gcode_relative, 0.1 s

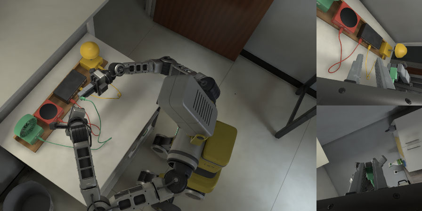R 547 24 300, 37 92 10, -11 15 -98, 15. L 547 108 291, 50 -51 -70, 3 -80 60, 26. Base. Camera 167 491 1516, 5 -42 -91, -93 -36 12

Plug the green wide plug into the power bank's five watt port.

T1 G91 G1 X-1.8 Y-3.6 Z6.3 A2.9 B0.4 C0.0 S0.0
T2 G91 G1 X-12.2 Y-7.3 Z18.0 A-3.6 B0.9 C0.6 S25.6
